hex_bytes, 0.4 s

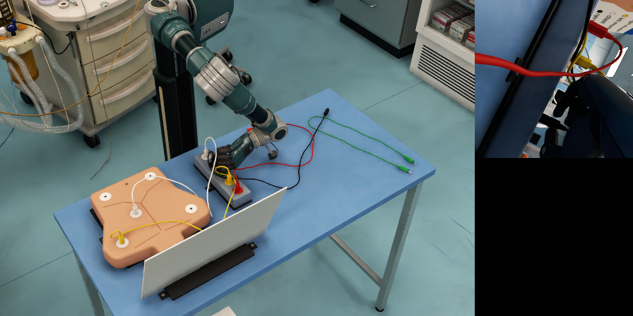R -92 1274 1322, -95 27 15, -15 2 -99, 7, tips 17 32 106, 18 62 107, 7 44 71, -10 40 63, -22 40 57. Base. Camera 1340, -1 69 72, 100 1 0

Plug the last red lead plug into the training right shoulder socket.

7D97FB7B6800800800DF88008008008037F08008007FF80C8017FF81A7FD7FF80F800800800
